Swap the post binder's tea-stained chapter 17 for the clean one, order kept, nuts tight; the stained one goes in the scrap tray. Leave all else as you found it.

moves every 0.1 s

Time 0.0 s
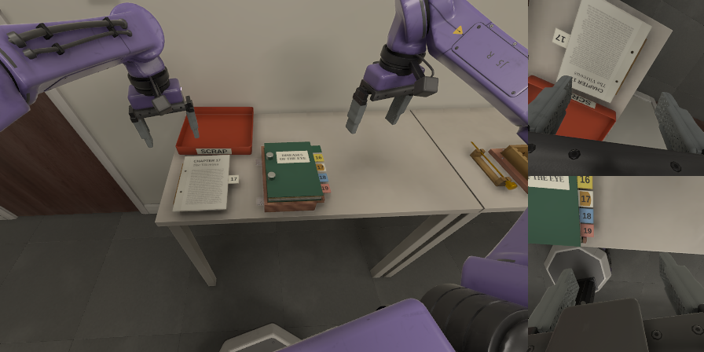C551 R560583356500600500595500531094e613559298 L447592354500600500405500469094e435525271 E482551

hold
R500498500 L500498500
R500492500e500492500 L500492500e500492500
R500483500e500483500 L500483500e500483500
R500474500e500475500 L500474500e500475500
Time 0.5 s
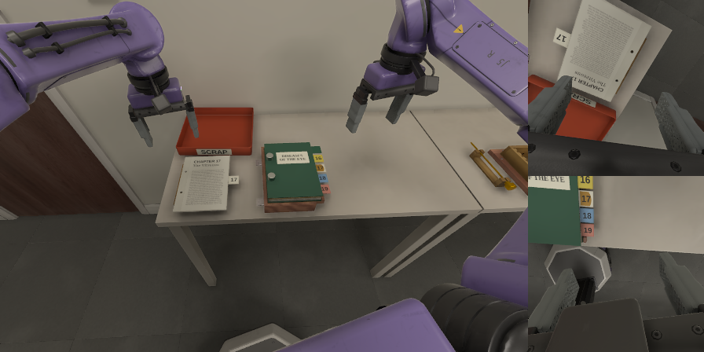C551 R560582356500600500595500531094e613558298 L447591354500600500405500469094e435525271 E482551

R500467499e499470500 L500467499e500471499
R500466499e499469500 L500466499e500471499
R500468500e499470500 L500468500e500471499
R500471500e500471500 L500471500e500472500
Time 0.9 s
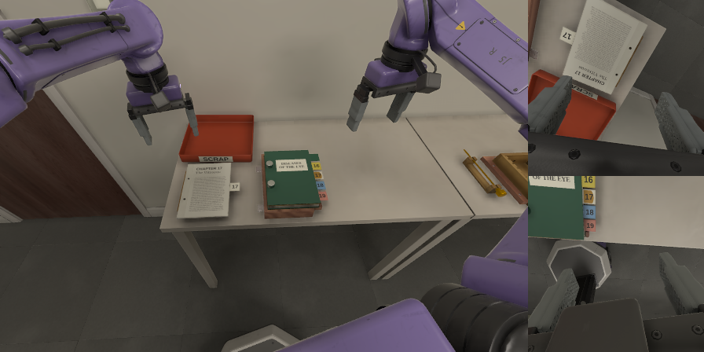C551 R560581356500600500595500531094e613558299 L447590354500600500405500469094e435525271 E482551

R500471500e500472500 L500472500e500472500
R500472500e500472500 L500473500e500472500
R500472500e500472500 L500472500e500472500
R499473500e500473500 L500473500e500472500
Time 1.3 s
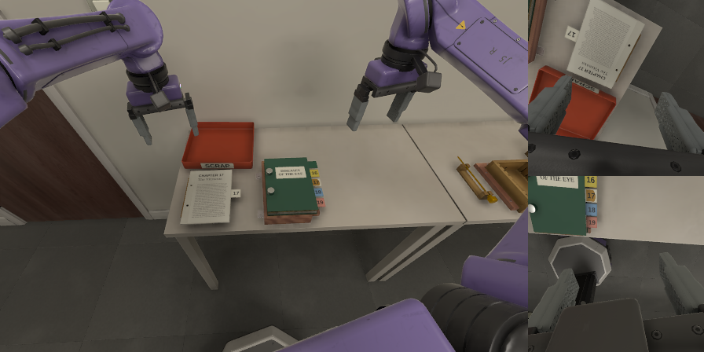C551 R560581356500600500595500531094e613558299 L447590354500600500405500469094e435525271 E482551

R499478500e501475500 L500478500e500473501
R500485500e501482499 L500486500e500479501
hold
hold
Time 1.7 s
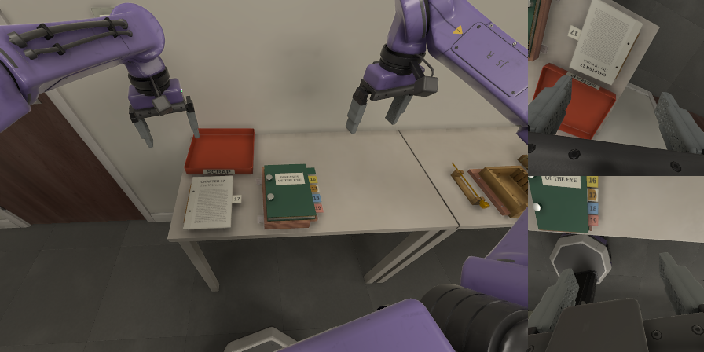C551 R560583356500600500595500531094e613558299 L447592354500600500405500469094e435525271 E482551

hold
hold
hold
B500500496
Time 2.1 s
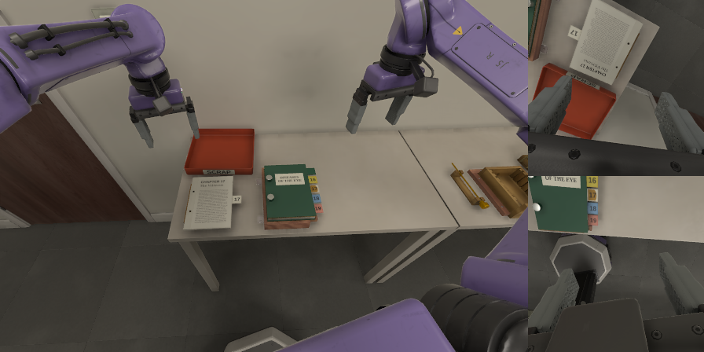C551 R560583356500600500595500531094e613559298 L447592354500600500405500469094e435526271 E482551

B500500485
B501500470
R502500499 L502499500 B502500455
B502500443
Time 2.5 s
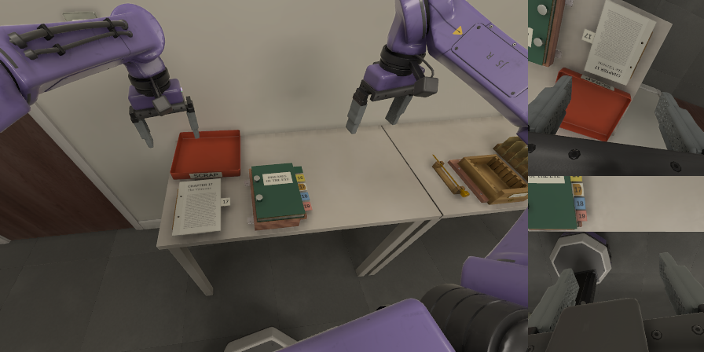C551 R560583356500600500595500531094e612559300 L447592354500600500405500469094e435526270 E482551

B502500433
L502499500 B502500426
R501499499 B503500421
B503500419
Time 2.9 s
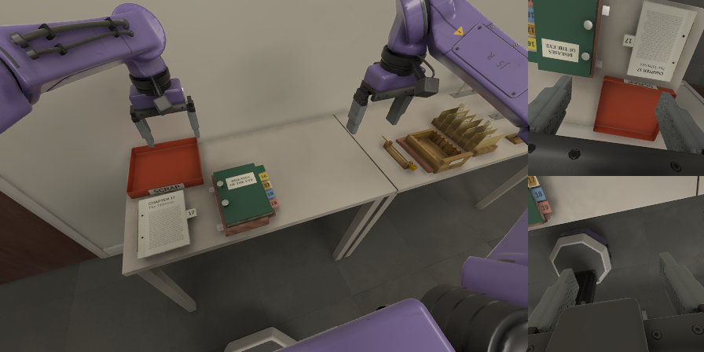C551 R560583355500600500595500531094e611559301 L447592354500600500405500469094e434526269 E482551

B503500420
B502500423
B502500429
B502500438
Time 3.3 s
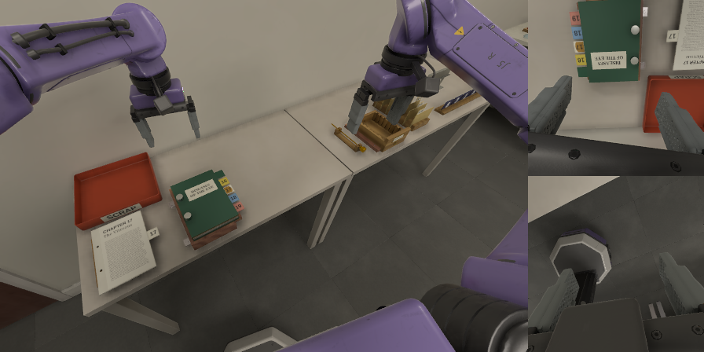C551 R561583355500600500595500531094e612559300 L447592354500600500405500469094e434526270 E482551

B502500450
R498500500 L498500500 B501500464
B501500478
R497500500 L497500499 B503500491
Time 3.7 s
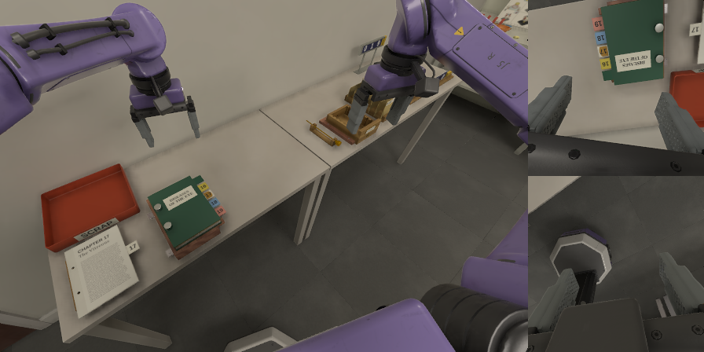C551 R560583355500600500595500531094e613559298 L447592354500600500405500469094e435526271 E482551

R497499500 B512500498
B527500501
B543500500
L498504506 B553500500
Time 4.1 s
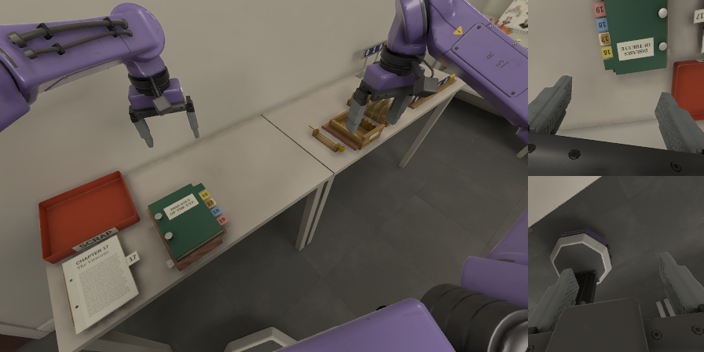C550 R560582356500600501595500531094e614559297 L447591354500600501405500469094e436526270 E482551

B556500499
B553500499
B543500499
B527500499
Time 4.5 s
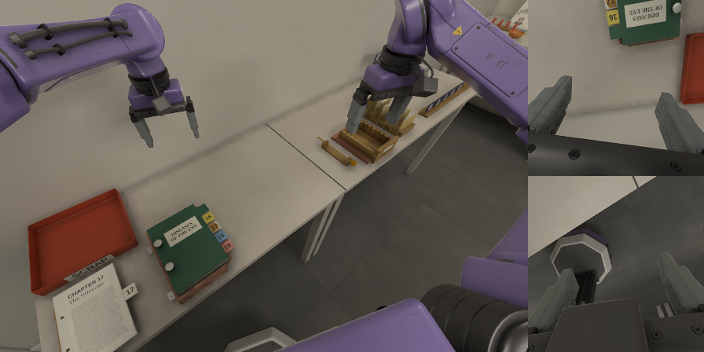C551 R560583355500600500595500531094e614559296 L447592353500600499405500469094e436526268 E482551

B510500502
B501500513
B499500531
R498498498 L498499497 B501500550
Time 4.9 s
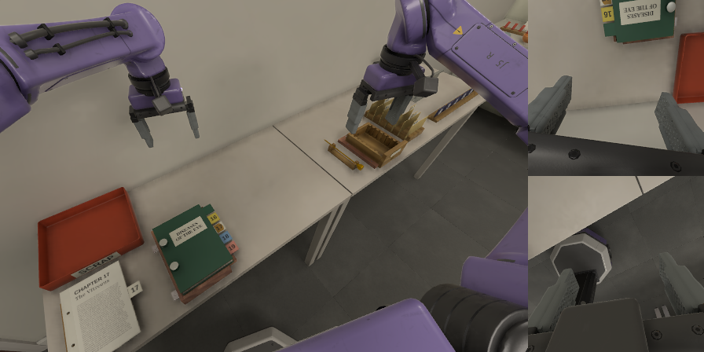C550 R560583356500600500595500531094e613559298 L446591354500600500405500469094e435526274 E482551

B502500564
R495501504 B503500571
R497500501 L497500500 B503500571
B502500565
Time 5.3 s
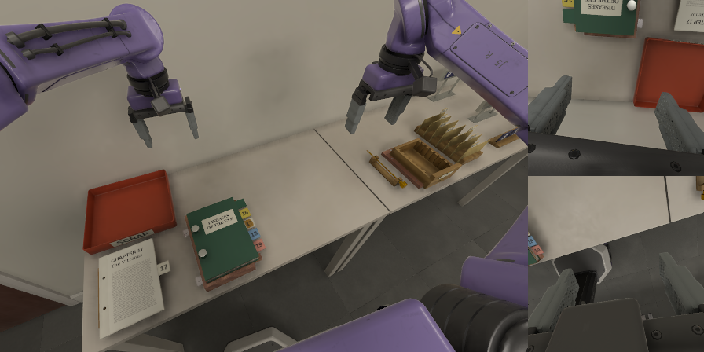C551 R560583356500600500595500531094e614559298 L446592353500600500405500469094e436525270 E482551

B501500554
L502499499 B501500539
R502501500 B501500520
L503501501
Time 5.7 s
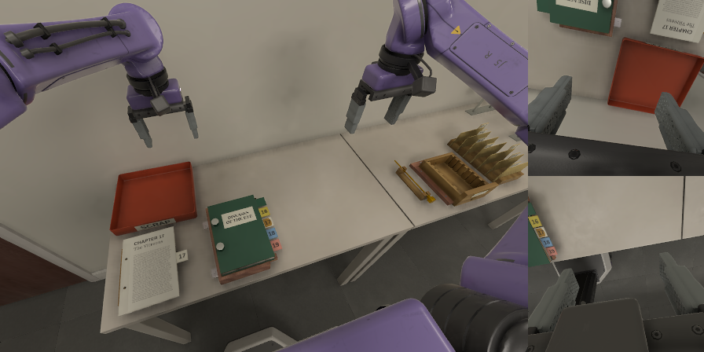C551 R560583356500600500595500531094e614559299 L446592353500600500405500469094e435525271 E482551

R504501499 L503500501
hold
R501499499
L499500500
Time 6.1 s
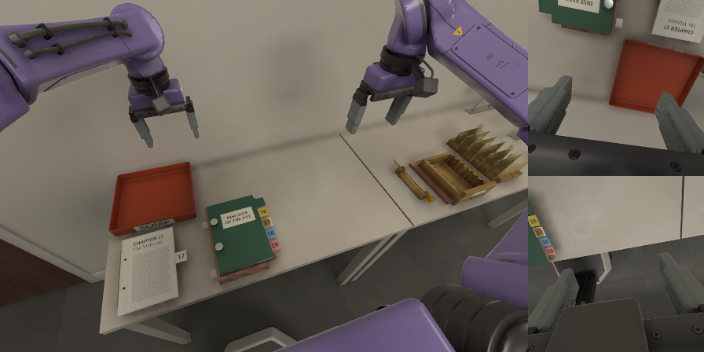C551 R560583355500600500595500531094e613559299 L446592354500600500405500469094e435526271 E482551

hold
hold
hold
hold
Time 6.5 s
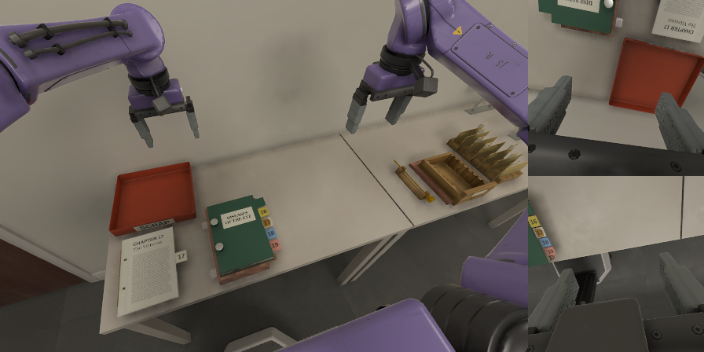C551 R560583356500600500595500531094e613559298 L447592354500600500405500469094e435526271 E482551

hold
hold
E502503
E510518
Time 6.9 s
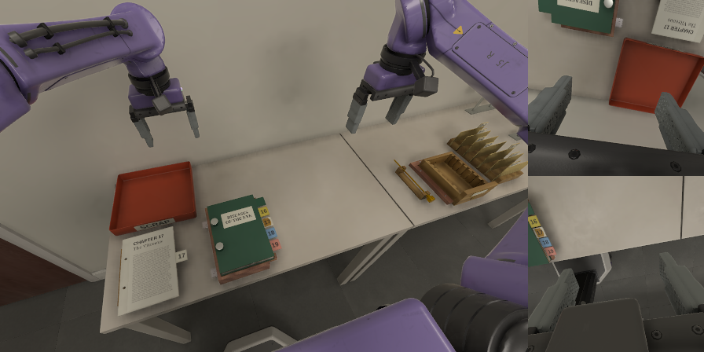C551 R560583356500600500595500531094e614559298 L447592354500600500405500470094e435525271 E483551

E520535
E525543
E519534
hold
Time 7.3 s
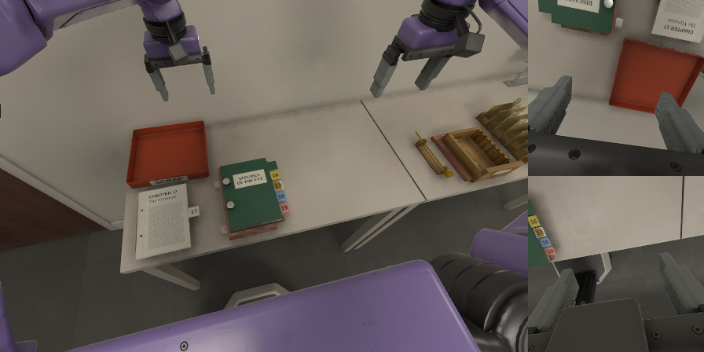C559 R571580352500600500597500523094e619556291 L457589360500600500403500478094e439523279 E487559

hold
hold
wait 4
L500502500500500499500
L500506501500499497500
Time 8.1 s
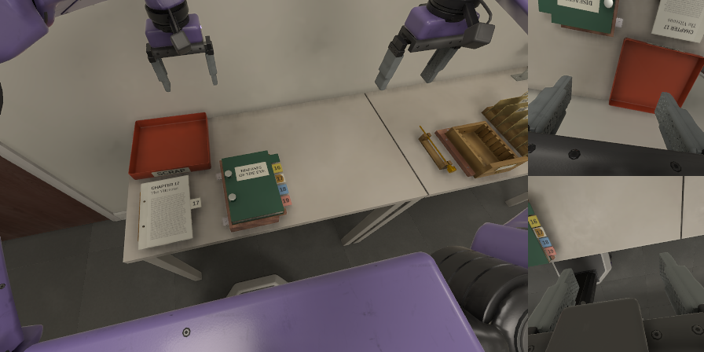C560 R572580352500600500598500522094e619556290 L458589361500600500402500478094e439522280 E488560

L501513502501499493500
L502520504502498489500e481505503
L502527505503497486500e473507504
L503533506504495482500e467510505
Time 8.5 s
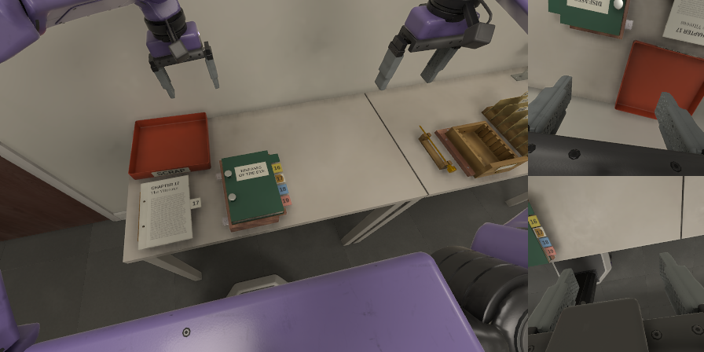C560 R572580352500600500598500522094e619556290 L459594362510600502403510477094e434524281 E488560

L505537506505494479500e461513505
L506539507506492476500e455517503
L507539507508491474500e450521501
L506538508511488473500e446525498
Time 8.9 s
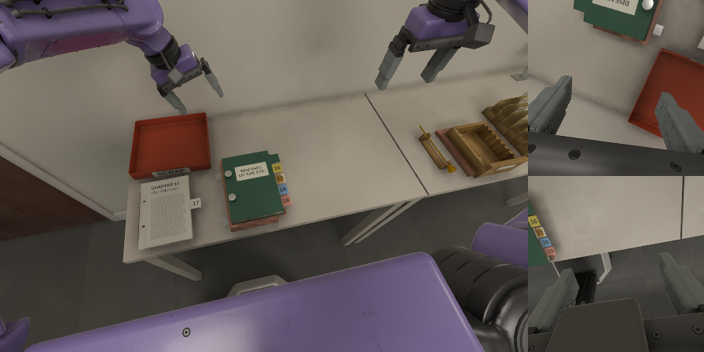C560 R572580352500600500598500522094e619556290 L461607364533594509411535471094e421529282 E488560

L505534508513486472500e443529494
L502529508515483472500e440533490
L497521508517481473500e439537485
L490514508519477475500e440539479
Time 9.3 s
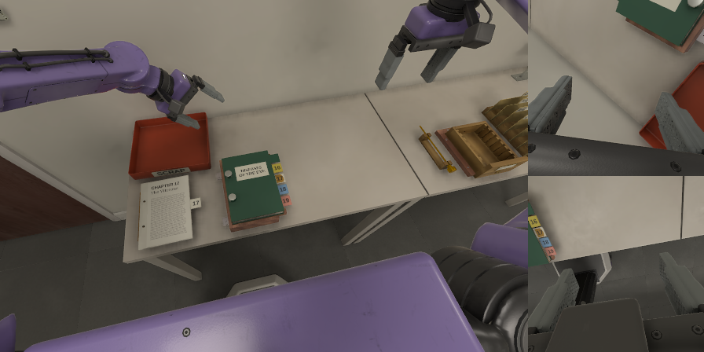C560 R572580352500600500598500522094e619556290 L462617367556577530432564465094e403539280 E488560

L482507508520474477500
L472500506520471478500
L462494504520469481500
L452489500519467484500
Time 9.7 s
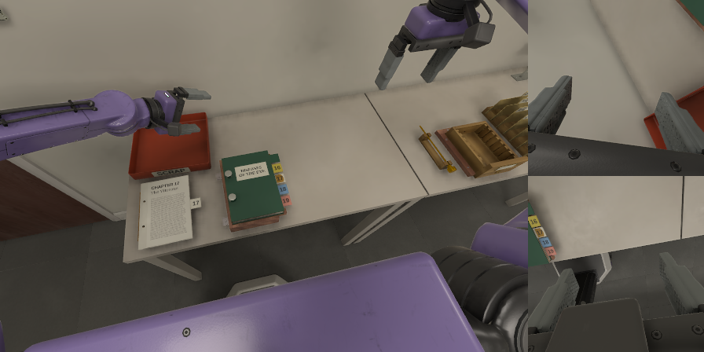C560 R572580352500600500598500522094e619556290 L455618369558552562461585465094e385551270 E488560

L443486496518465487500
L436484490517464489500
L431483484515464491500e471533450
L430483479514465493500e476530450
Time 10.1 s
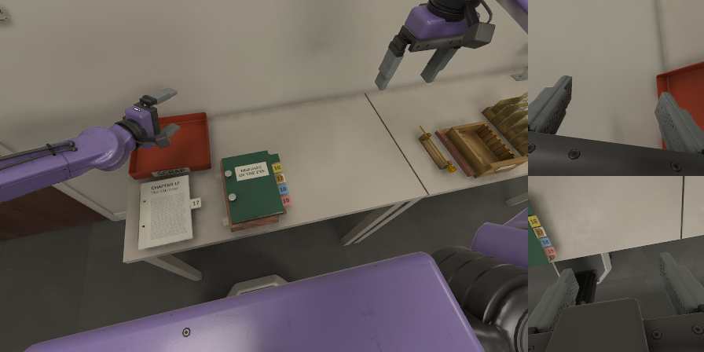C560 R572580352500600500598500522094e619556290 L439614367538533586483594471094e373562255 E488560

L430484474511467495500e481524451
L434485471509469497500e485518454
L440486469507472498500e490513459
L448489470506475499500e494510464
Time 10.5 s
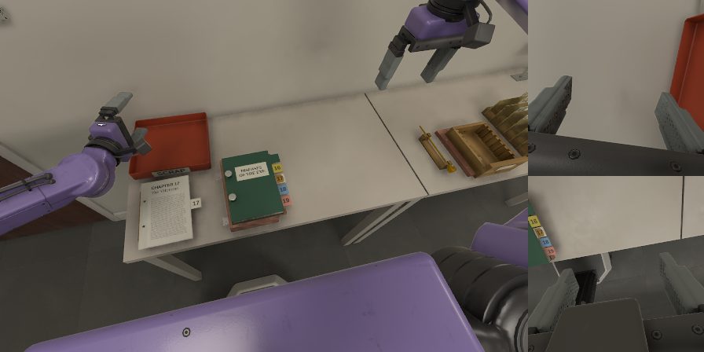C560 R572580352500600500598500522094e619556290 L417609359506521598497598480094e368569239 E488560

L456491472505479499500e496508470
L466493477503483499500e498505477
L475495483502487499500e498503483
L485497489e500503490
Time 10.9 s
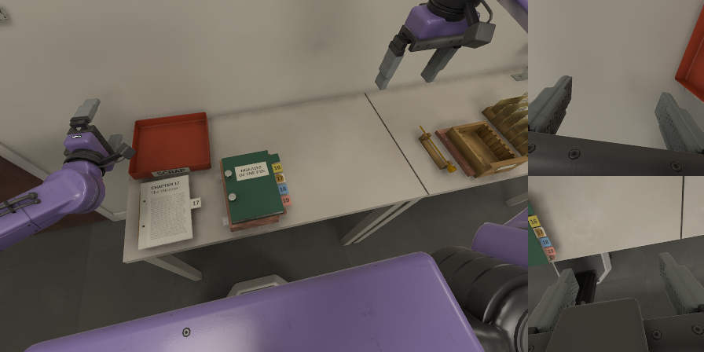C560 R572580352500600500598500522094e619556290 L402606349482516597503599485094e367571230 E488560

L492499495501496500500
L498499498
hold
hold
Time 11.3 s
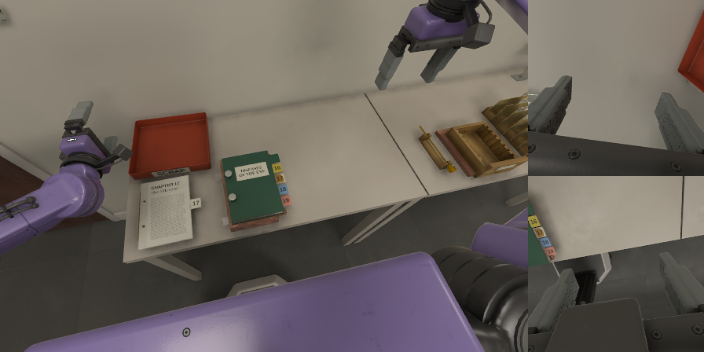C560 R572580352500600500598500522094e619556290 L400605348479515597503599486094e367572229 E488560

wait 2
R498499503502497499500
R493496508506489495500
R486491517511478490500
R477484526517466484500
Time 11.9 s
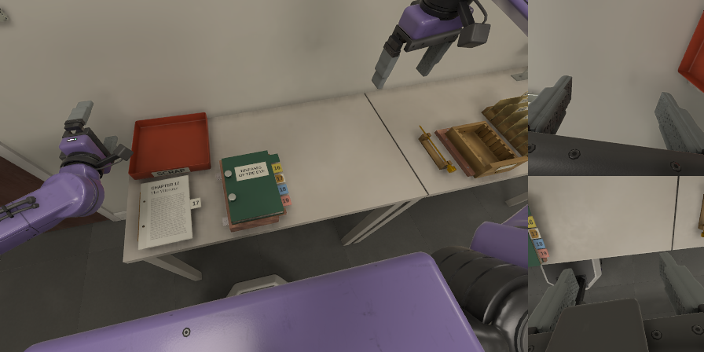C560 R569578355506600508593492535094e618555291 L400605348479515597503599486094e366572229 E488560

R466476537523453476500
R454468547529441466500
R442460556533433456500
R431455559536430448500
